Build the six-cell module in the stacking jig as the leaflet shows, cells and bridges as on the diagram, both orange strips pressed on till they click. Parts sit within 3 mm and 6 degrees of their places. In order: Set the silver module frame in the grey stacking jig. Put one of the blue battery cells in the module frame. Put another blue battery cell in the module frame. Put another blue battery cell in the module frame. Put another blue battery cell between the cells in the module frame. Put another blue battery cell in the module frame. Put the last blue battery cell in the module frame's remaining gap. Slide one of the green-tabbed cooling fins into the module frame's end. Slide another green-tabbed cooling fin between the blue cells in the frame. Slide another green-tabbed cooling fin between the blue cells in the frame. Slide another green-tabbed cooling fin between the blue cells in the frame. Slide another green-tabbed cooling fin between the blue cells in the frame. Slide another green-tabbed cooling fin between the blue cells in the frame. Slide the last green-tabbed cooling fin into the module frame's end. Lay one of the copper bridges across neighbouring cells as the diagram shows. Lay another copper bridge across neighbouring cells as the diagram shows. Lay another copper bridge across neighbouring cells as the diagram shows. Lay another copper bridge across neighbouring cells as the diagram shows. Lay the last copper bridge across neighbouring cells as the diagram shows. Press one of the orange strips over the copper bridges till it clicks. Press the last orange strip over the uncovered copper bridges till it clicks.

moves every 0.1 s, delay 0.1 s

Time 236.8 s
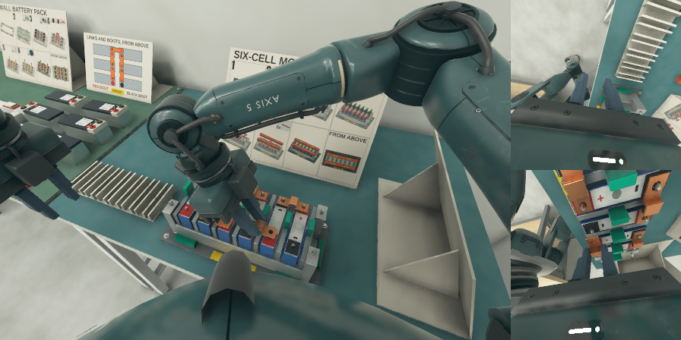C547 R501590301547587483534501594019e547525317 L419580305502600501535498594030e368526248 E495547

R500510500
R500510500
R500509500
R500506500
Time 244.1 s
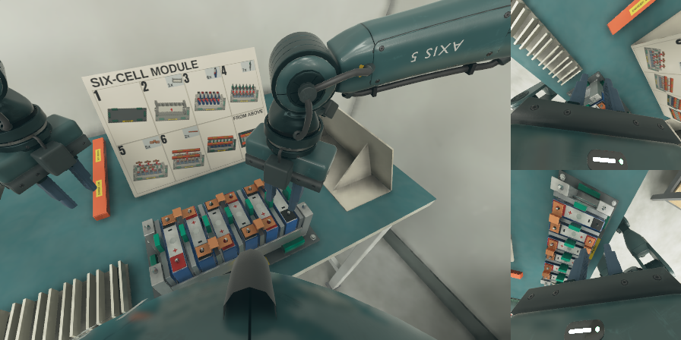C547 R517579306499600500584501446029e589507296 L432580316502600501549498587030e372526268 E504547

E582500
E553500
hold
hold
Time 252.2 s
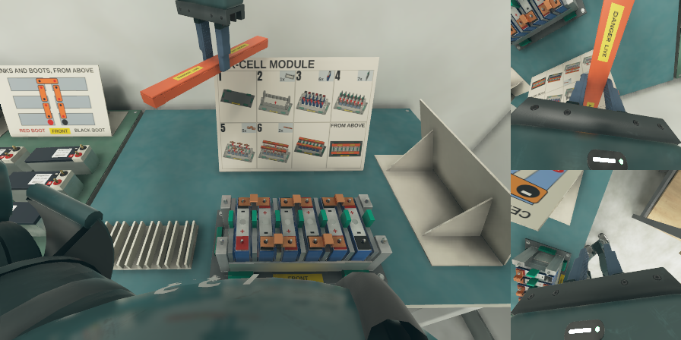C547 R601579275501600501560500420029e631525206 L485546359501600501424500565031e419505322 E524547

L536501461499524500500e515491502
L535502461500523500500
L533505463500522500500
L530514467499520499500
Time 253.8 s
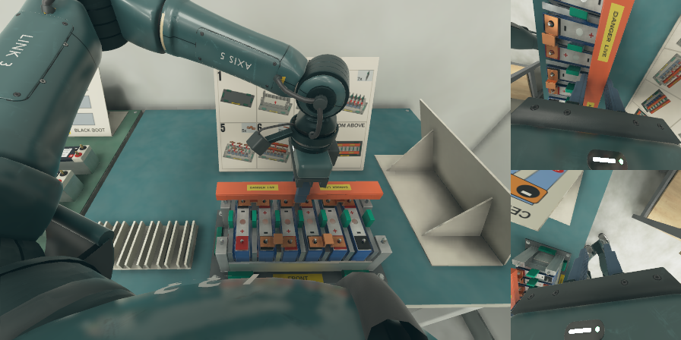C547 R601579275501600501560500420029e631525206 L522589318501600500498500600031e449515333 E524547

hold
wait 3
L500501500
L500504500e500499500
L500508500e502500500
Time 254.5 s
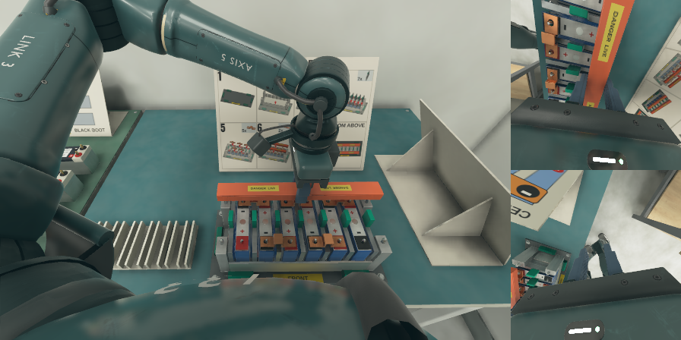C547 R601579275500600501560500420029e631525206 L522590318501600500498500600031e450515333 E524547

L500510500
L500511500500500499500
L500511500
L500509500
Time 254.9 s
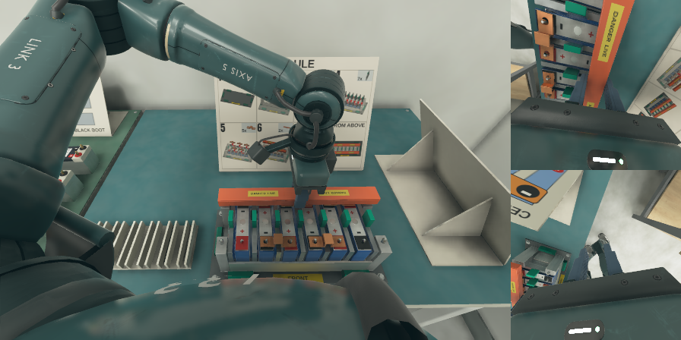C547 R601579275500600501560500420029e631525206 L522595318502600500498500600031e450517333 E524547

L500506500
L500503500
hold
L500502500
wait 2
L500503500
L500505500
L500507500
L500510500
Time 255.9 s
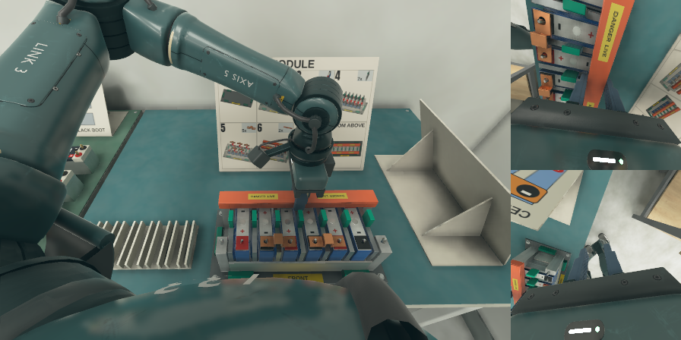C547 R601579275501600501560500420029e631525206 L522596318502600499498501600031e450518334 E524547

L500512500
L500513500
L500513500
hold
L500512500
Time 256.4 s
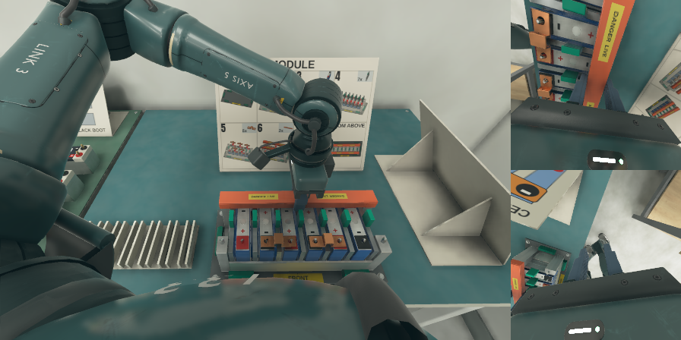C547 R601579275501600501560500420029e631525206 L522596319502600500498500600031e451519334 E524547

L500510500
L500507500
L500503500
L500500500
L500497500
L500496500
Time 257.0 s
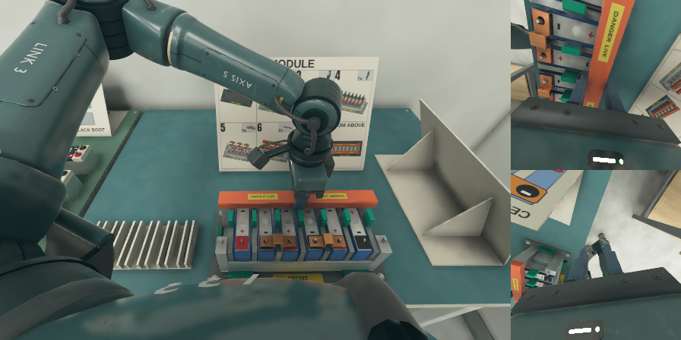C547 R601579275500600501560500420029e631525206 L522596318502600500498500600031e450518334 E524547

hold
hold
L500496500500500500510
hold
hold
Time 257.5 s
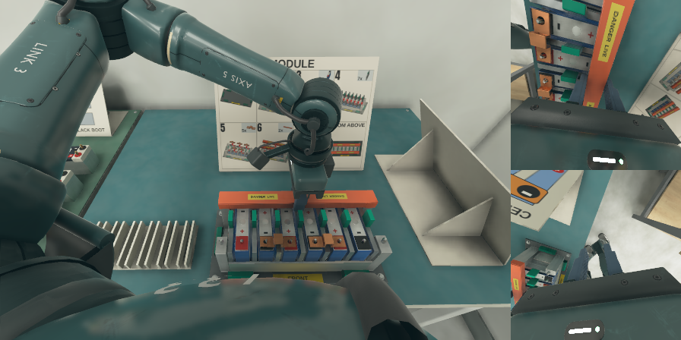C547 R601579275500600501560500420029e631525206 L522595318502600501498499600036e450518334 E524547

hold
hold
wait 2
L500497500
L500493500
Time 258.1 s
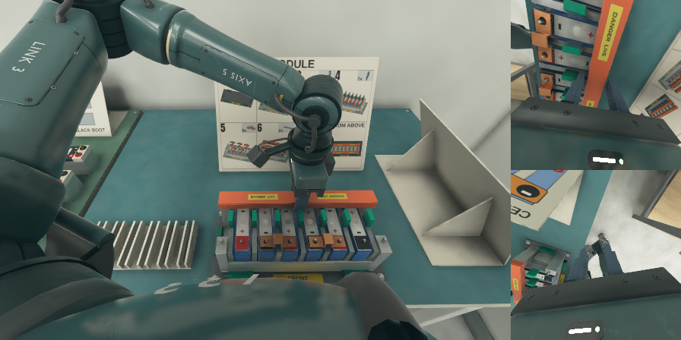C547 R601579275501600501560500420029e631525206 L522595318502600500498500600041e450518334 E524547

L497488501
L492485502500501500500
L481485506
L470488510500502500500
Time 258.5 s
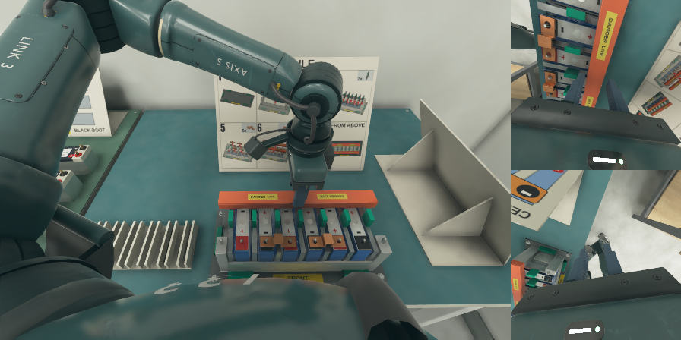C547 R601579275500600501560500420029e631525206 L519589319502600500499500600041e444515333 E524547

L459493513e456498493
L452496515500502501500e450501490
L449496515499503501500e447506486
L449497513e447509482
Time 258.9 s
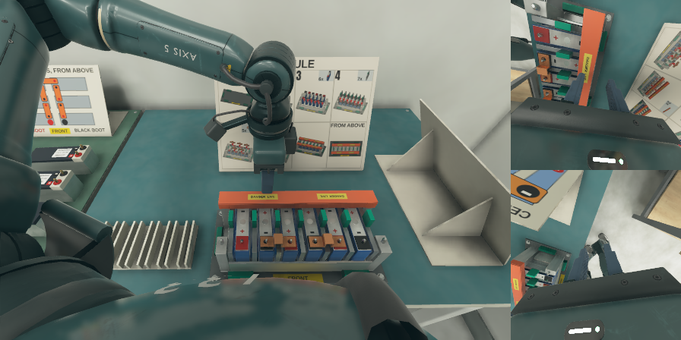C547 R601579275500600501560500420029e631525206 L503586324502600501501499600041e428515330 E524547

L449497510500502500500e448511477
L448497507500503501500
L448496505500503501500
L447497504500502501500
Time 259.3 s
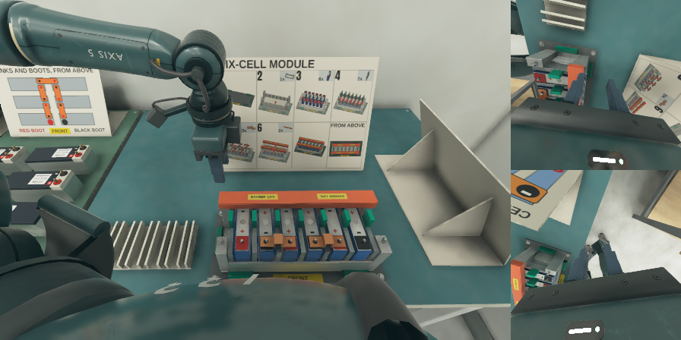C547 R601579275500600501560500420029e631525206 L477585329502600500506500600041e399523316 E524547

L447497501500502501500
L447497499500503501500
L447496497500503501500
L447496494500502501500
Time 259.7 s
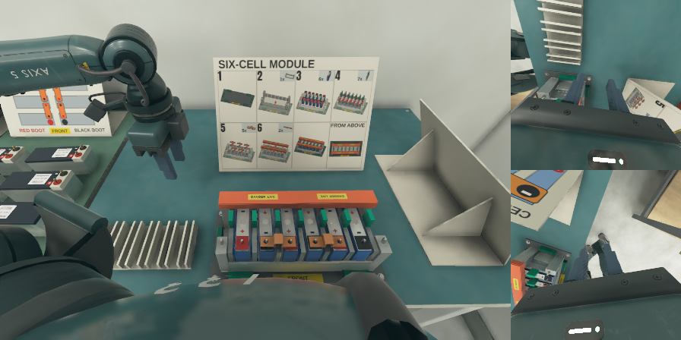C547 R601579275500600501560500420029e631525206 L457583330503600501510499600041e385532302 E524547

L448496492500502501500
L448496490500502501500e485533453
L449497488500502501500e490529454
L450497486500503501500e493517454
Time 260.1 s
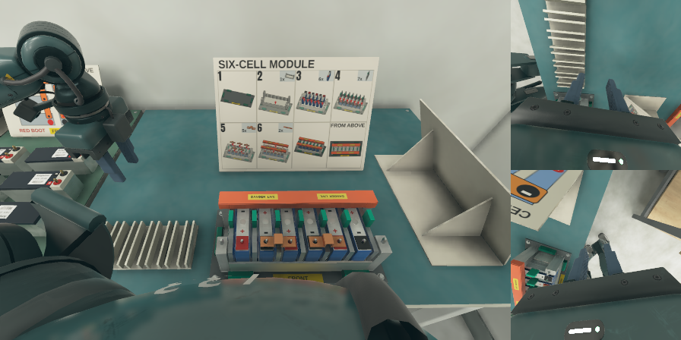C547 R601579275500600501560500420029e631525206 L434582326503600501513498599041e375547280 E524547

L452496485e494503454
L456496486499502502500e495494458
L468497490e497490470
L481498495e498490481
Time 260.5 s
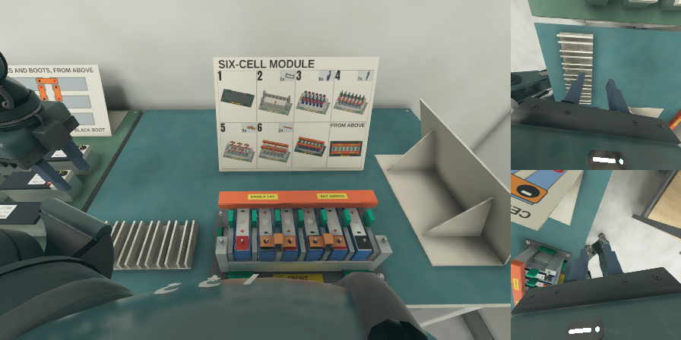C547 R601579275500600501560500420029e631525206 L411580319502600501517499598041e373549257 E524547

L491499498e499493491
hold
hold
hold
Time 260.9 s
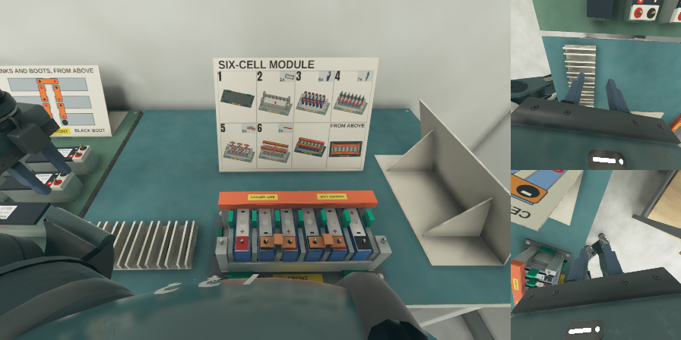C547 R601580275500600501560500420029e631525206 L408580318501600501517499598041e372548255 E524547

B499500496
B497501484
B493503468
B490504454
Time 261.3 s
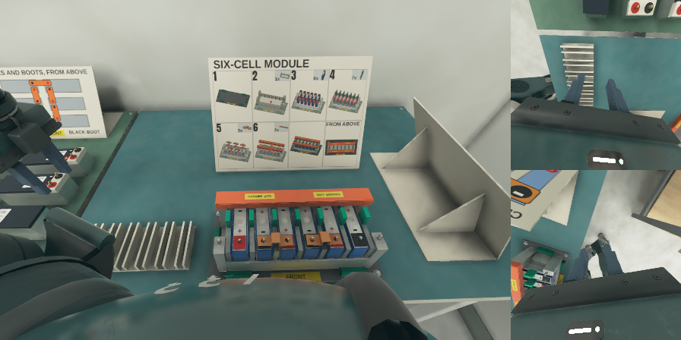C547 R601580275500600501560500420029e631525208 L408580318501600501517499598041e372548253 E524547

B488505443
B487506436
B487506434
B487505437
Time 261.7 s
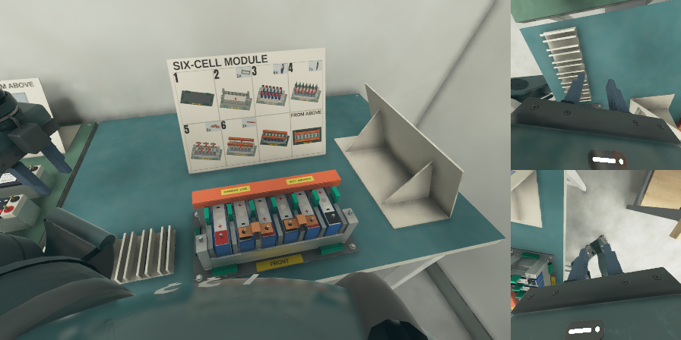C547 R601580275500600501560500420029e632525210 L408580318501600501517499598041e372548252 E524547

B489505445
B491504457
B494502471
B498501487
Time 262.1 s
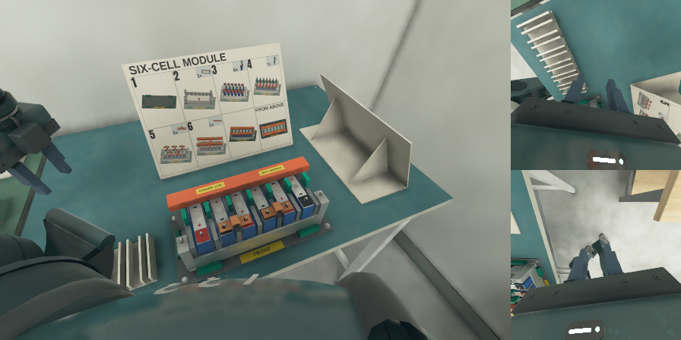C547 R601579275500600501560500420029e631525206 L408580318501600501517499599041e373548255 E524547

B499501490
B498503479
B496506462
B494508448
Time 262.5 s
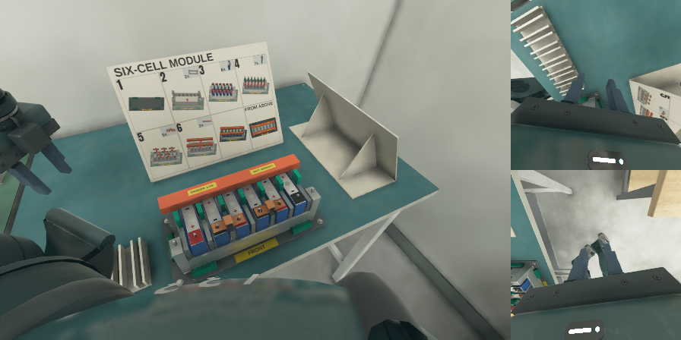C547 R601580275500600501560500420029e631525206 L408580318501600501517499599041e372548255 E524547

B492509439
B492510434
B493510434
B493509440
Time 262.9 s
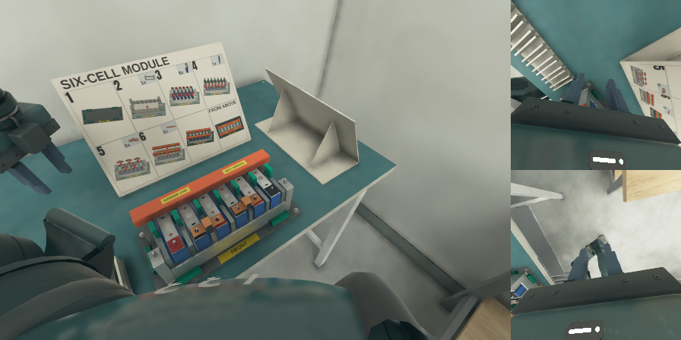C547 R601580275500600501560500420029e631525206 L408580318501600501517499598041e372548255 E524547

B494508449
B496506462
B498503478
B499502490
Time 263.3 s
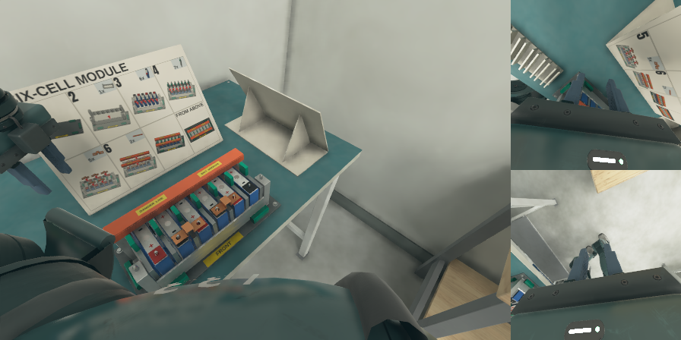C547 R601579275500600501560500420029e631525206 L408580318501600501517499599041e373548255 E524547

B498504487
B496508473
B494512456
B493515444
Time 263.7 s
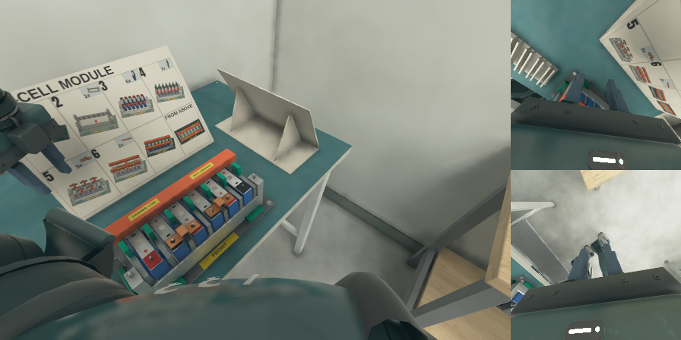C547 R601580275500600501560500420029e632525208 L408580318501600501517499599041e373548253 E524547

B493518436
B492519434
B492518436
B493516443
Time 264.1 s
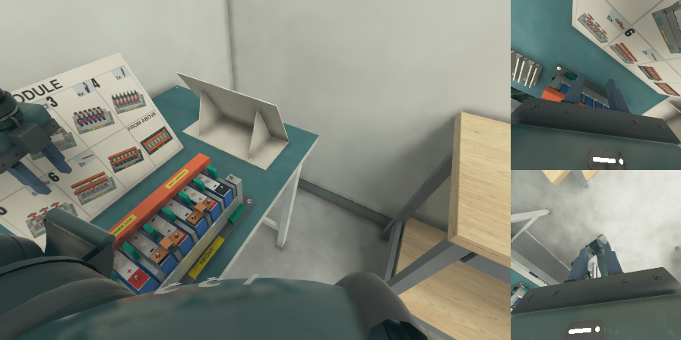C547 R601579275501600501560500420029e631525206 L408580318501600501517499598041e373548255 E524547

B495513454
B496509468
B498504484
hold
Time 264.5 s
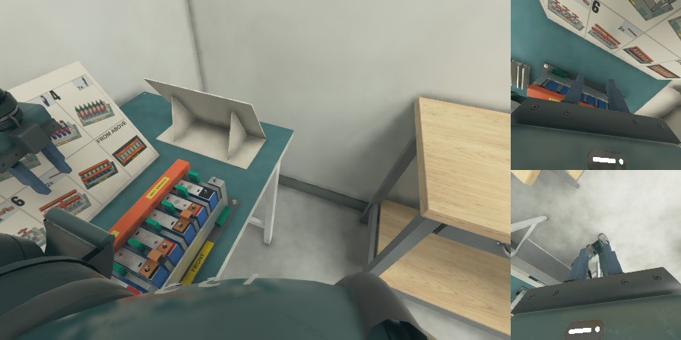C547 R601579275501600501560500420029e631525206 L408580318501600501517499599041e373548255 E524547

hold
hold
hold
hold
R500503500e500503500 L500503500e500503500
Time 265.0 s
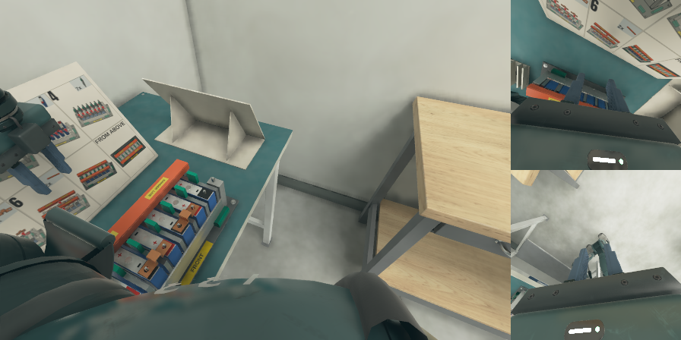C547 R601579275501600501560500420029e631525206 L408580318501600501517499598041e373548255 E524547

R500510500e500510500 L500510500e500510500
R500518500e500518500 L500518500e500517500
R500524500e500522500 L500524500e500521499
R500527500e500523500 L500527500e500522498
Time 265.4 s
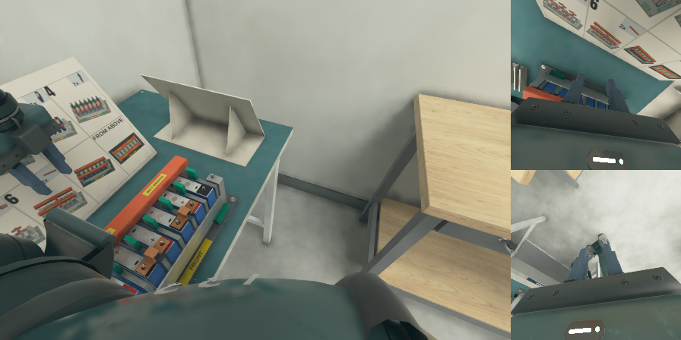C547 R601580275500600501560500420029e631527206 L408581318501600501517499599041e372549255 E524547

R500524500e500523500 L500524500e500522499
R500522500e500522500 L500522500e500522500
R500519500e500521500 L500518500e500522501
R500512500e500517500 L500512500e500519502
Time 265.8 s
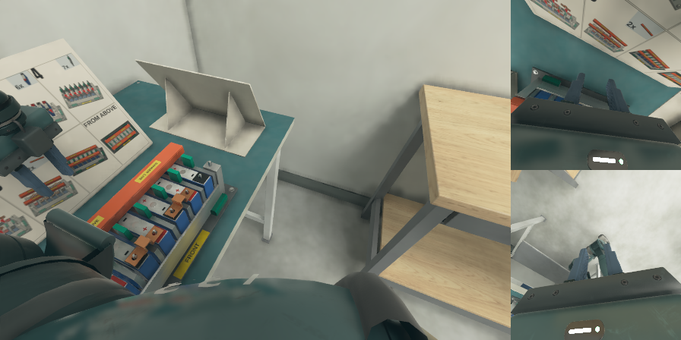C547 R601581275500600501560500420029e631527206 L408582318501600501517499599041e372549254 E524547

hold
hold
hold
hold
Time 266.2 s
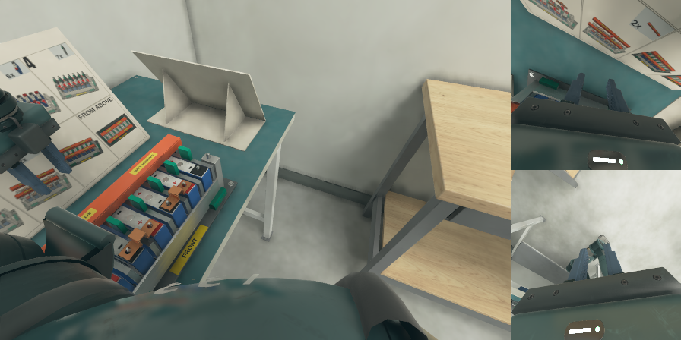C547 R601580275501600501560500420029e631526206 L408580318501600501517499598041e373548255 E524547

R500501500
E506499
E527495
E558490
E586486
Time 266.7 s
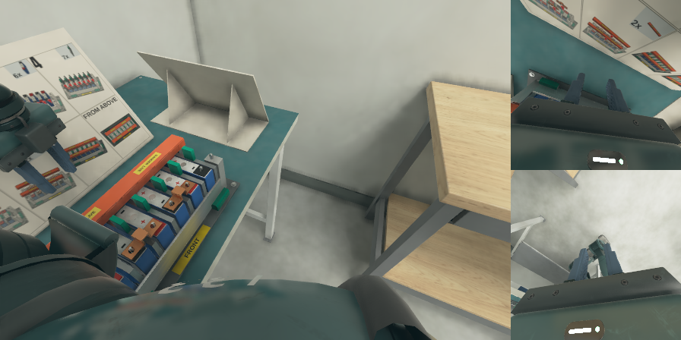C546 R604580268501600501555500417029e629526198 L414581324501600501523499597041e374548263 E528547

E599484
E591485
E564490
hold
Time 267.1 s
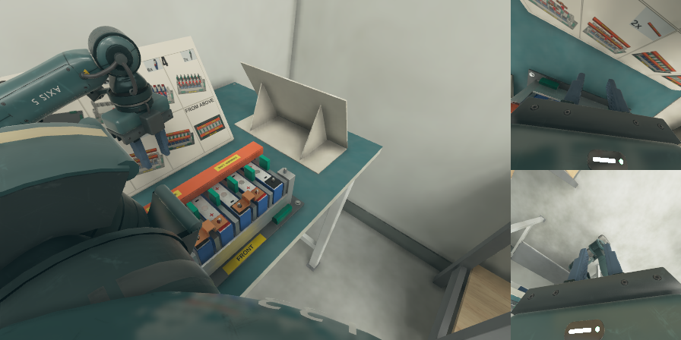C543 R610581224501600500518500402029e606527149 L457582349501600500559499580041e397550308 E550543

hold
hold
hold
hold
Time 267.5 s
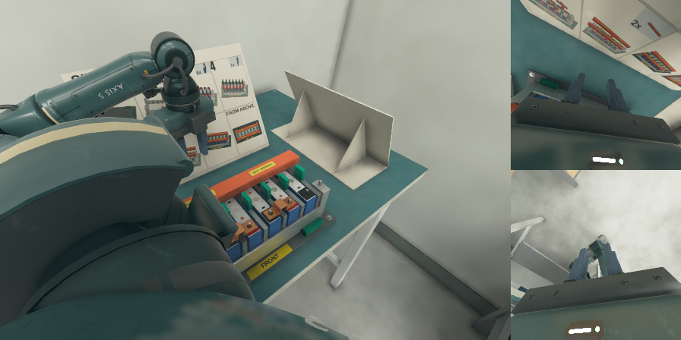C542 R609582215501600500511500401029e599527141 L466582352501600500565499576041e403550316 E555542

hold
L498494501500499500513e499495500
L495486502500498499500e498490498
L490473503500496498500e496484495
L485462504499494497500e495477493
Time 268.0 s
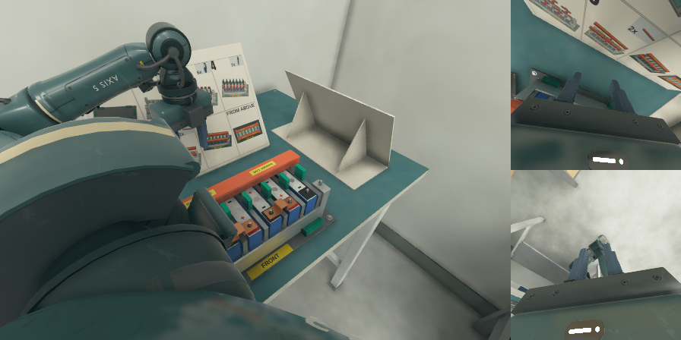C542 R609582215501600500511500401029e599527141 L464575353503600500563498578054e402545315 E555542

Re500499501 L483455505499493497500e495474492
Re500500501 L483452506500492496500e496471491
L482451506500492496500e497470490
L482450506500493497500e499465489
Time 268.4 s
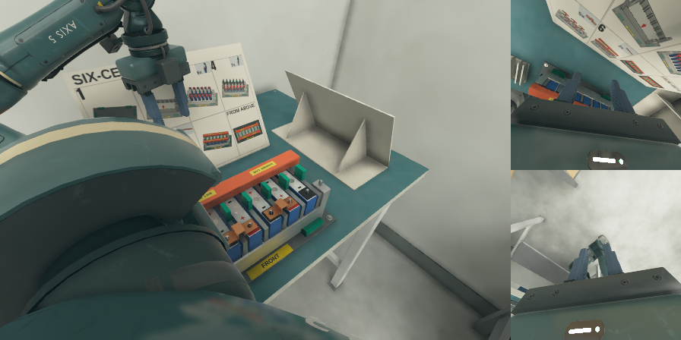C542 R609581215501600500511500401029e599527141 L456554355509600500553495585054e400533311 E555542

L482450506500493497500e501461487
L482450506500492496500e503458484
L480454508500491496500e505457480
L477461512500489495500e508459479
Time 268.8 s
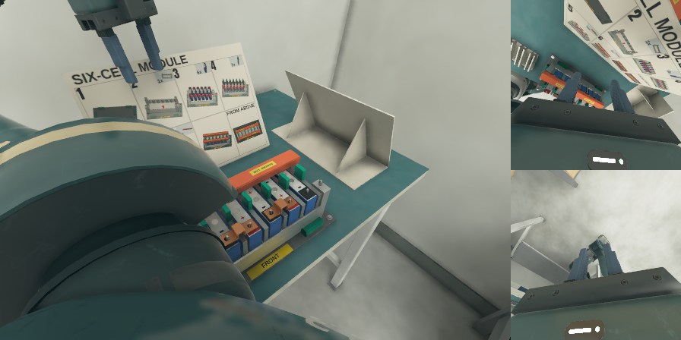C542 R609581215501600500511500401029e599527141 L448533358515599501542493590054e401515304 E555542

L471472519501485493500e505475485
L465483525503482492500
L462493531504479491500
L462499535504478490500
